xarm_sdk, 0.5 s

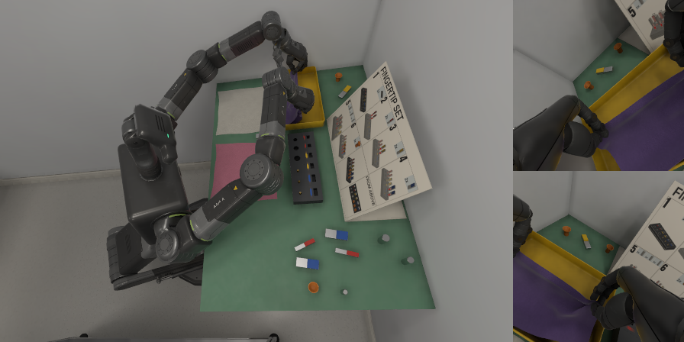R 650 109 87, -6 24 -97, 95 -30 -13, 0, tips 16 42 122, 23 56 124, 6 56 124, -10 42 56, -22 42 51. L 718 288 87, -9 11 -99, -92 38 13, 0, tips 13 -47 120, 22 -42 123, 7 -57 123, -10 -43 56, -22 -42 51. Base. Camera 357 -470 846, 5 46 -89, 92 -37 -14
right.set_servo_cartesian([650.2, 108.9, 87.0, -172.4, -12.0, 71.1])
right.set_gripper_position(0)
right.move_thumb(15.7, 41.7, 122.0)
right.move_index(23.5, 55.9, 124.0)
right.move_middle(6.4, 55.6, 123.8)
right.move_ring(-10.5, 42.4, 56.1)
right.move_little(-21.9, 41.9, 51.1)
left.set_servo_cartesian([718.2, 287.9, 87.1, 172.7, 3.9, -112.9])
left.set_gripper_position(0)
left.move_thumb(13.3, -47.2, 119.9)
left.move_index(22.4, -42.3, 122.7)
left.move_middle(6.7, -57.2, 123.3)
left.move_ring(-10.1, -43.2, 55.8)
left.move_little(-22.0, -42.0, 50.7)
base.move(0.0, 0.0, 0.0)

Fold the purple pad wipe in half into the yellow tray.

right.set_servo_cartesian([682.2, 97.1, 65.8, -175.0, -11.9, 71.3])
right.move_thumb(16.3, 52.0, 117.8)
right.move_index(22.5, 51.4, 122.2)
right.move_middle(5.5, 50.8, 122.0)
right.move_ring(-10.2, 42.3, 56.2)
right.move_little(-21.5, 41.8, 51.1)
left.set_servo_cartesian([750.1, 275.8, 65.7, 175.1, 3.9, -112.8])
left.move_thumb(19.2, -67.8, 108.8)
left.move_index(17.8, -30.3, 115.9)
left.move_middle(5.6, -45.0, 117.1)
left.move_ring(-10.3, -43.5, 55.6)
left.move_little(-21.6, -42.0, 50.6)
base.move(0.1, 0.0, 0.0)
